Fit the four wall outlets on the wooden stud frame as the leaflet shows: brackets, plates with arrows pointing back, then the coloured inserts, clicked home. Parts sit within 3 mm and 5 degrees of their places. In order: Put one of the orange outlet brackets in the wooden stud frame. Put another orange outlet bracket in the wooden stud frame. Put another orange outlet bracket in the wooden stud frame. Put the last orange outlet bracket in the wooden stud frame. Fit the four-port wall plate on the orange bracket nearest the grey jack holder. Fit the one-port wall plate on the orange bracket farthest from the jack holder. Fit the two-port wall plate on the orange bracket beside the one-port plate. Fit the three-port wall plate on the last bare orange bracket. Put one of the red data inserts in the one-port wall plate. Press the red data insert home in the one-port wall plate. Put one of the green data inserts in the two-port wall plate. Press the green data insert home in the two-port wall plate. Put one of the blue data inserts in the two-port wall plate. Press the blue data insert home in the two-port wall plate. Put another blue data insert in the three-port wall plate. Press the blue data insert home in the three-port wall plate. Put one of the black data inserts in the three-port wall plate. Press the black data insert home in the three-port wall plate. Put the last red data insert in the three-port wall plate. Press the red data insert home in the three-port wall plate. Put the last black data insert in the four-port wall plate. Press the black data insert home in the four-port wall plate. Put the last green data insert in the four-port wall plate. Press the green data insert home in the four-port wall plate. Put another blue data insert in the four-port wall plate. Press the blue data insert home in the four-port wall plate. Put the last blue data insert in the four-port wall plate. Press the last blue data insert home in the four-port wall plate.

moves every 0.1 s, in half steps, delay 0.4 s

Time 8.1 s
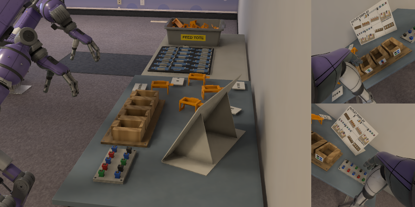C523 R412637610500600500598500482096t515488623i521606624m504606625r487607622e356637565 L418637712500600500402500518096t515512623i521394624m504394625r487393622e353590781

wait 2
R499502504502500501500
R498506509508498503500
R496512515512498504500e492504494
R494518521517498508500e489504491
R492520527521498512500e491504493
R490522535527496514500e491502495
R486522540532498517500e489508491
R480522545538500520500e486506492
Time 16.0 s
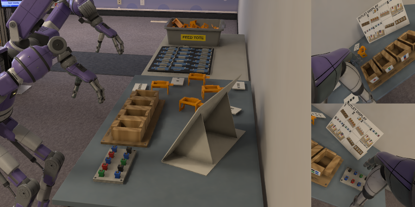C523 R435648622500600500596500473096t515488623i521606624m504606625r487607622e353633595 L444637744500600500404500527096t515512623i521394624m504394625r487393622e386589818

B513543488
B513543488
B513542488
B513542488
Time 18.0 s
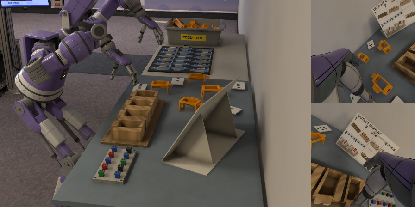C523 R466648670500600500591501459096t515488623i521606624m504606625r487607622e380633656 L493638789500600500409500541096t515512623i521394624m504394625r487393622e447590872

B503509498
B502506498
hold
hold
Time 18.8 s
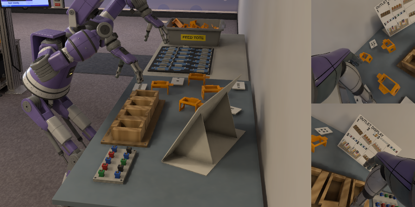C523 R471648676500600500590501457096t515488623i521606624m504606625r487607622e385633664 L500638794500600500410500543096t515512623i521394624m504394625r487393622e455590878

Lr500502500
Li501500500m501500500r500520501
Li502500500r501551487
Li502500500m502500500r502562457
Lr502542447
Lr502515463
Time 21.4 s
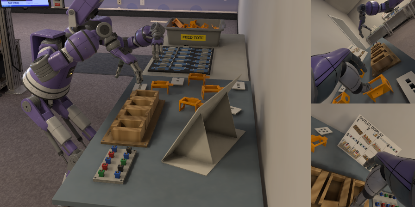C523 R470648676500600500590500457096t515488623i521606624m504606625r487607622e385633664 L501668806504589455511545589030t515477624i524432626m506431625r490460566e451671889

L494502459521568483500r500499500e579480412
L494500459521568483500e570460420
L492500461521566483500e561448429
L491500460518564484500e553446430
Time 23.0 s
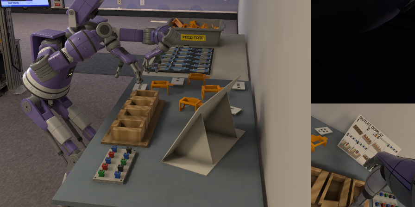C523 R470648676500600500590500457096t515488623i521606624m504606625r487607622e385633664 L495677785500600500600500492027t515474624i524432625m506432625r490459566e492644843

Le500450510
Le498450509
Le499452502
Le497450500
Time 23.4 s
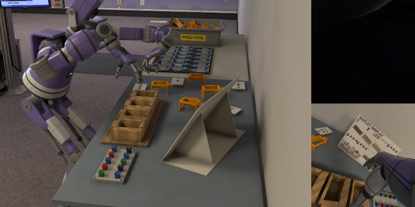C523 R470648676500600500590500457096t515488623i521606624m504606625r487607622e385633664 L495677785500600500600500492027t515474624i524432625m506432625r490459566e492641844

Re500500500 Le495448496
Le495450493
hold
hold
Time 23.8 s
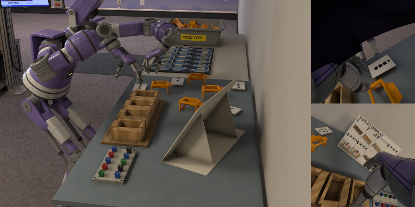C523 R470648676500600500590501457096t515488623i521606624m504606625r487607622e385633664 L495677785500600500600500492027t515474624i524432625m506432625r490459566e492631845

hold
hold
hold
hold
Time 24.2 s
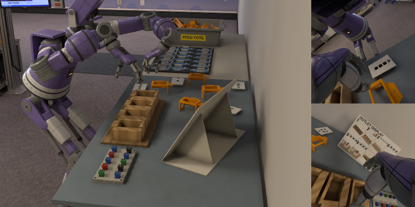C523 R470648676500600500590501457096t515488623i521606624m504606625r487607622e385633664 L495677785500600500600500492027t515474624i524432625m506432625r490459566e491622845

L502532504e500506503
L504560508e503520502
L504574508e503530502
L503566505e504528498
L502552501
L500534500
L500516500
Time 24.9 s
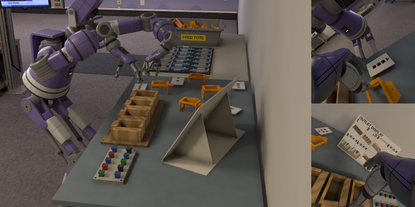C523 R470648676500600500590500457096t515488623i521606624m504606625r487607622e385633664 L496683786500600500600500492027t515474624i524432625m506432625r490459566e491624845

L500506500
hold
Lt500497500i500503500m500503500
Lt500495500i500505500m500505500
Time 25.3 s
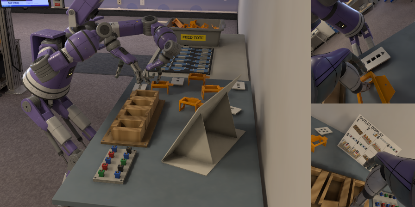C523 R470648676500600500590500457096t515488623i521606624m504606625r487607622e385633664 L496694786500600500600500492027t515474624i524432625m506432625r490459566e492629844

Lt500495500i500505500m500505500
Lt500495500i500505500m500505500
Lt500496500i500505500m500505500
Lt500496500i500505500m500505500
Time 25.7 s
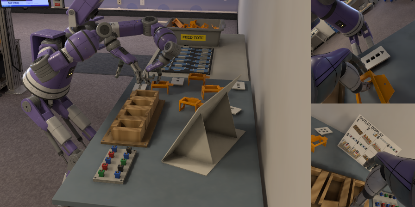C523 R470648676500600500590500457096t515488623i521606624m504606625r487607622e385633664 L496694786500600500600500492025t515473624i524433625m506433625r490459566e492629844

Lt500496500i500505500m500505500
Lt500495500i500506500m500505500
Lt499500500i500504500m500501500
Lt500493498i499503499m500503498r500500499
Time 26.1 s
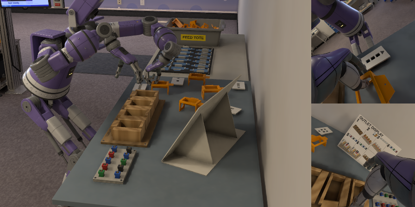C523 R470648676500600500590500457096t515488623i521606624m504606625r487607622e385633664 L496694786500600500600500492012t515467624i524440626m506440626r490459566e492629844

Lt501486495i498505497m500506496r500500497
Lt502480493i498507497m500508496
L500498500t502482494r500500497
L500488500t502482494i499509497r500500497
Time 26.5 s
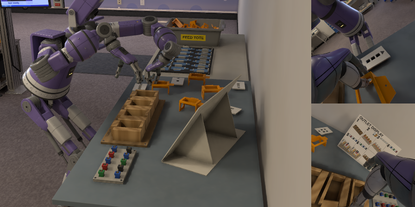C523 R470648676500600500590500457096t515488623i521606624m504606625r487607622e385633664 L496694786500600500600500492009t515467625i524444626m506443626r490459566e492629844

L500474500t502483494
L500456500m499509496r500500497
L500446500
L500460500r500499497
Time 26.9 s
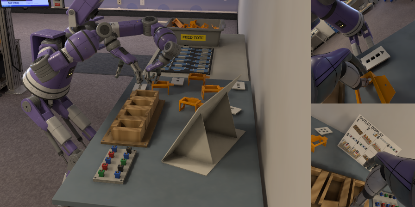C523 R470648676500600500590500457096t515488623i521606624m504606625r487607622e385633664 L496694786500600500600500492006t515464624i524443626m507443625r490459563e492629844

hold
hold
Lr500499498
R491500498 L500494500
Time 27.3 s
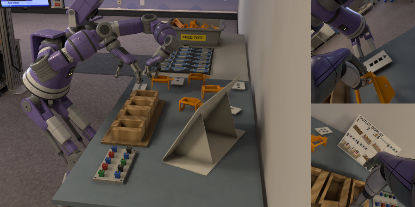C523 R470648676500600500590500457096t515488623i521606624m504606625r487607622e385633664 L496685786500600499600500492006t515464624i525444626m507443625r490459559e491627845

R454498487 L500466500e496478502
R411498474 L501434498500496500500e494464501
R383496467 L499420492501484498500e493462502
R381496467 L498428483501470498500e492470507
R385494468500500500500 L501446476500456500500e493476509
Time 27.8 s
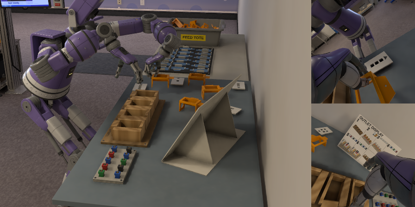C523 R470648676500600500590501457096t515488623i521606624m504606625r487607622e384633664 L496684786500600500600500492006t515464624i525444626m507443625r490458556e491626845

R392496469 L502464471499446502500
R429498480 L499480469499442502500
R472500493 L500488467500442500500
L502496468500442500500e491490521
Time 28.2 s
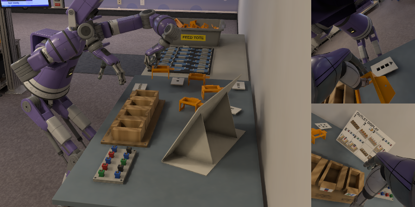C523 R449648670500600500590500457096t515488623i521606624m504606625r487607622e362633664 L496670785501600500600499502006t515464624i525444626m507443625r490458556e490619846

L502498468500444500500
L501498470498442499500
L499498469498442499500
L501500470498442499500t503482493r500499500e488486521
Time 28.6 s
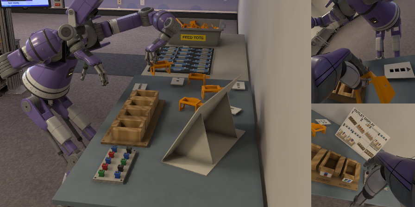C523 R434647666500600500590500457096t515488623i521606624m504606625r487607622e345632669 L496665778500600500591500541006t515464624i525444626m507443625r490458556e488617850

L500500467499442502500
L502500468500442500500e492490514
L501500470500442500500e493494512
L499500469498442499500e492486507
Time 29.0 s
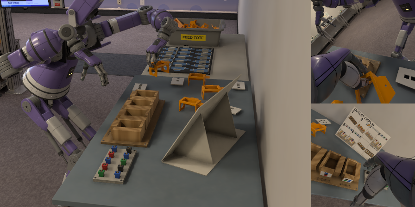C523 R435647666500600500590500457096t515488623i521606624m504606625r487607622e345632669 L496664772500600501568499574006t515464624i525444626m507443625r490458556e486615854

L499500469498442499500e496488499
L500500467500442500500e499490494
L500500467500442500500e503494487
L500500467500442500500e505492481
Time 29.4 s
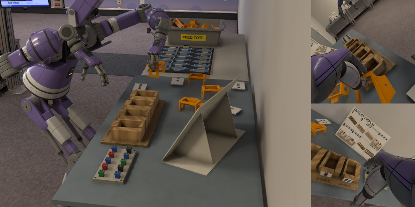C523 R435647666500600500590500457096t515488623i521606624m504606625r487607622e345632669 L497664765500600501532499595006t516464624i525444626m507443625r490457556e485613857

L500500467500442500500e507492475
L502498468500440500500e507486465
L501500470500440500500e508486458
L500498467500442500500e510490452
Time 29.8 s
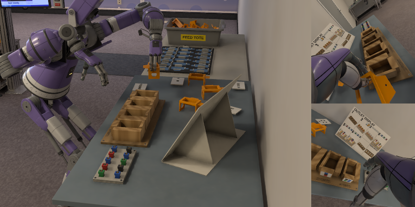C523 R435647666500600500590500457096t515488623i521606624m504606625r487607622e345632669 L497665759500600501492499600006t516464624i525444626m507443625r490457556e484610856

L500500467500442500500e508486441
L500500467500440500500e503476434
L500500467500440500500e498470428
L502502468500442500500
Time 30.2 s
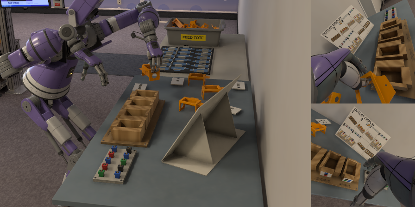C523 R435647666500600500590500457096t515488623i521606624m504606625r487607622e346632669 L497664753499600501453499588006t516464624i525444626m507443625r490457556e486608849

L502504468502442501500
L500510467502442501500
L499522469500446500500
L499542479501460498500e495506435
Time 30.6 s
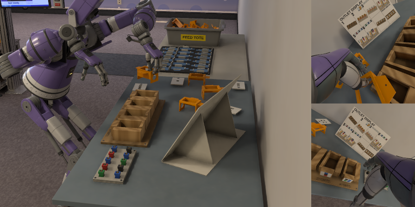C523 R435647666500600500590500457096t515488623i521606624m504606625r487607622e346632668 L497664746499600500422499562006t516464624i525444626m507443625r490457556e487604836

L500554490501478498500e499514456
L501540496500490500500
hold
hold
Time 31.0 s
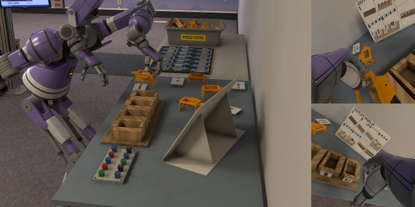C523 R435647666500600500590500457096t515488623i521606624m504606625r487607622e346632668 L497667739498600500404498526006t516464624i525443626m507443625r490457556e486602819

hold
L499502504500502497500
L501504508500504497500
L502508507i497509496m499508497
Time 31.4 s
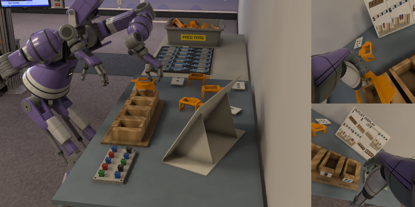C523 R435647666500600500590500457096t515488623i521606624m504606625r487607622e346632668 L497674738498600500401498516006t516464624i525443626m507443625r490457556e486604814

L500514503
L500522500
L498526499
L498528499
L497524500
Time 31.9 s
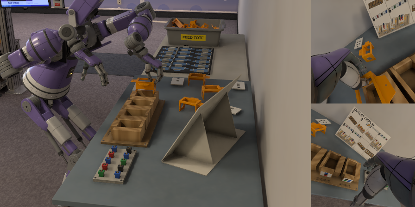C523 R435647666500600500590500457096t515488623i521606624m504606625r487607622e346632668 L497675739499600500402499517006t516464624i524443626m507443625r490457556e486605815

L499514502
hold
L500500500498500499500t502484494
hold
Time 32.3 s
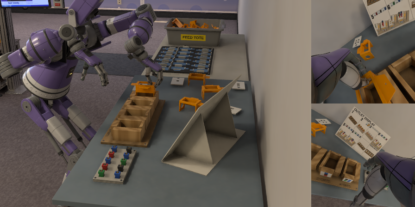C523 R435647666500600500590500457096t515488623i521606624m504606625r487607622e346632668 L497680739499600500402499517006t516464624i523443625m506444626r490457556e487607814

hold
L501486498
L500470500
L500460500e493476509
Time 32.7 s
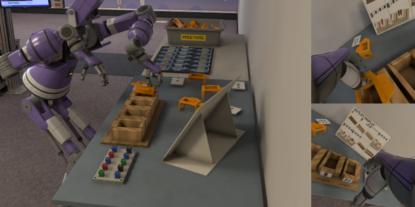C523 R435647666500600500590500457096t515488623i521606624m504606625r487607622e346632669 L497682739499600500402499517006t516464624i523442625m506443626r490457556e487608814

L500464500e491476505
L501476498
L500492500
hold
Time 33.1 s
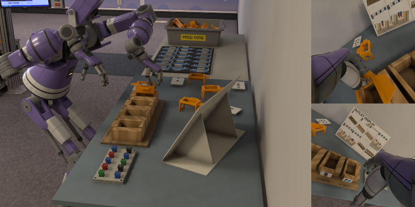C523 R435647666500600500590500457096t515488623i521606624m504606625r487607622e346632669 L497679739500600500402500518006t516464624i523443625m506443626r490457556e487607814

hold
L500502500504506495500t501484495m499508496
L500506500507512491500
L500512500506510492500
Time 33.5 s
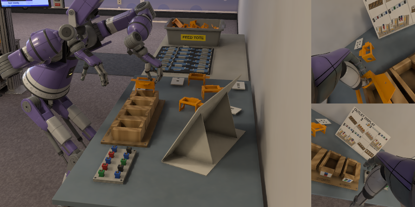C523 R435647666500600500590500457096t515488623i521606624m504606625r487607622e346632668 L497674739500600500402500518006t516464624i523443625m506443626r490457556e486604815

L500516500
L500520500
L500524500t501483494i499509497
L498528499
L497532500500500500500
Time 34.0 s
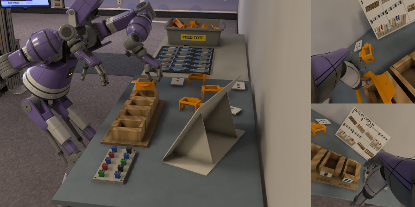C523 R435647666500600500590500457096t515488623i521606624m504606625r487607622e346632668 L497675739504600503403504523006t516464625i523443625m506444625r490457556e486604814

L500528500
hold
hold
hold
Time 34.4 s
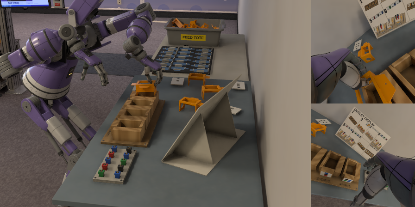C523 R434647666500600500590500457096t515488623i521606624m504606625r487607622e346632668 L497678739505600502403504523006t515465625i524444625m506445625r490457556e486606813

hold
L500486500t500489496i498507498
L500470500
L500460500e491474505
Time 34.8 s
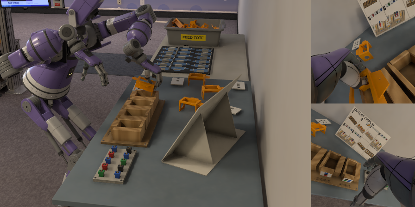C523 R435647666500600500590500457096t515488623i521606624m504606625r487607622e346632668 L497682739505600503403504523000t516459623i524446625m506446624r490457556e487608813

L500462500
L500478500
hold
hold
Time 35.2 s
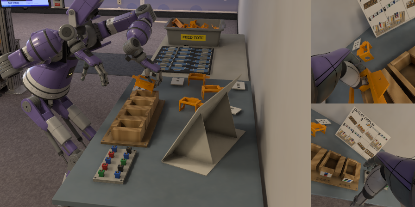C523 R435647666500600500590500457096t515488623i521606624m504606625r487607622e346632668 L497679739505600503403504523000t515459623i523446625m506446624r490457556e487607813

L505468504501500498500
L511440511500500497500
L531440529498500493500
L550468547497500488500e512510563
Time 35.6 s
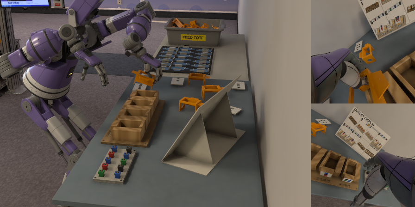C523 R435647666500600500590500457096t515488623i521606624m504606625r487607622e345631669 L497674739505600503403504523000t515460623i523446625m506446624r490457556e485603814

L564488558497500485500
L569498561495500483500t499488496i499508497m500506498
L567502563495500483500
L564502561495500483500
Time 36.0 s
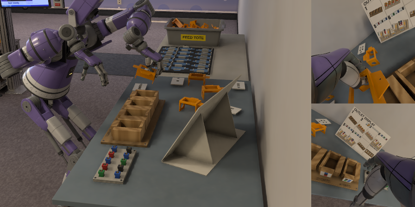C523 R435647666500600500590500457096t515488623i521606624m504606625r487607622e345631669 L500666741507600502403506523000t515460623i523446625m506446624r490457556e485600819

L566504559497500485500
L564508558497500485500e502538565
L556522552497498485500
L547538544497498488500
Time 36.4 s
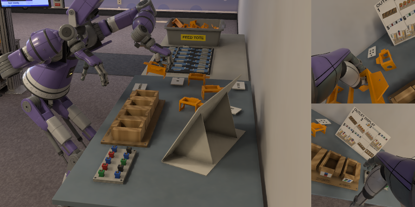C523 R435647666500600500590500457096t515488623i521606624m504606625r487607622e345632669 L514664753518598499404518523000t515460623i523447625m506446625r490457556e487605834

L530554526499500492500
L515562514
L505564504498500499500e509532495
L502562501e508524493
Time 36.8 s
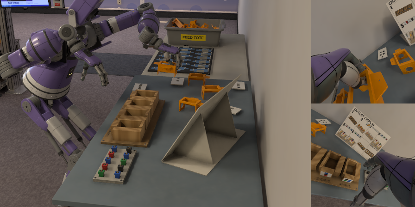C523 R435647666500600500590500457096t515488623i521606624m504606625r487607622e346632668 L527666765529596497407529522000t515460624i523447625m506446625r490457556e488612847

L500564500
L500560500
L498538499
hold
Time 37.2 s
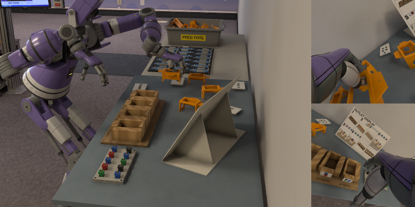C523 R435647666500600500590500457096t515488623i521606624m504606625r487607622e346632668 L531678769532595496408532522000t515460624i523447625m506446625r490457556e489619849

hold
hold
L500512500
L500524500501500498500
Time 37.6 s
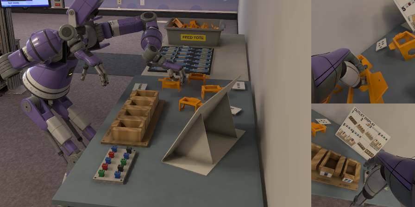C523 R435647666500600500590500457096t515488623i521606624m504606625r487607622e346632668 L531689769532595496408532521000t515460624i523447625m506446625r490457556e491624847

L500530500
L500528500500500497500e503512492
L499526502e502508494
L500520500
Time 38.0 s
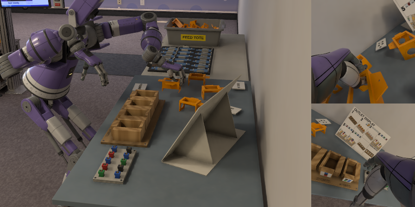C523 R435647666500600500590500457096t515488623i521606624m504606625r487607622e346632668 L531690769532595495408532521000t515460624i523447625m506446625r490457556e491625847

L500512500
hold
hold
hold
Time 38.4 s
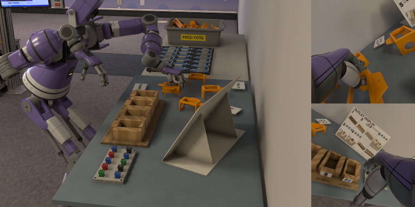C523 R435647666500600500590500457096t515488623i521606624m504606625r487607622e346632668 L531696769534594496408534521000t515460624i523447625m506446625r490457556e491628845

Lt500494498i499503499m500503499
Lt500499500i500501500m500501500
Lt500501500i500499500m500499500
Lt500502500i500499500m500498500
Lt500502500i500498500m500498500
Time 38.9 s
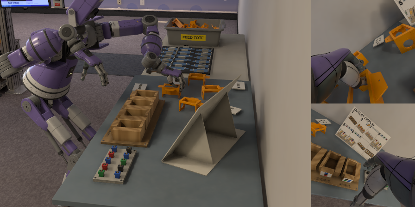C523 R435647666500600500590500457096t515488623i521606624m504606625r487607622e345631669 L531698769534594496408534521000t515460624i523447625m506446625r490457556e492629845

Lt500503500i500497500m500497500
Lt500509500i500491500m500491500r500502504
Lt500511500i500488500m500489500r500501505
Lm500491500r500501505
Lr500501505
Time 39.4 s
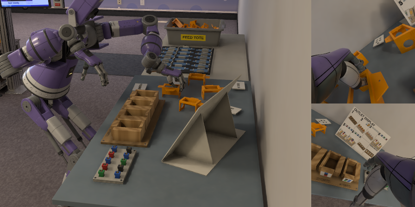C523 R435647666500600500590500457096t515488623i521606624m504606625r487607622e345631669 L531698769534594496408534521004t515463624i524445625m506444625r490457556e492629845

Lr500501504
Lr500501504
L497492500r500501502
L494480501
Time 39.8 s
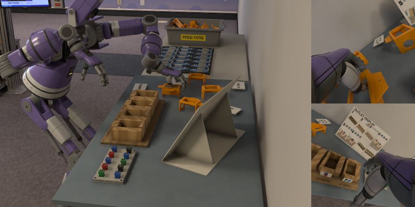C523 R435647666500600500590500457096t515488623i521606624m504606625r487607622e345631669 L531698769534594496408534521025t515473624i524433625m506433625r490458561e492628845

L494466501
L497454500
L500448500e493470505
L506442499
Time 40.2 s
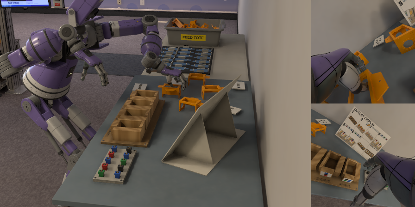C523 R435647666500600500590500457096t515488623i521606624m504606625r487607622e345631669 L531697769534594496408534521027t515474624i524432625m506432625r490460566e491628845

L507454498
L506474499
hold
hold
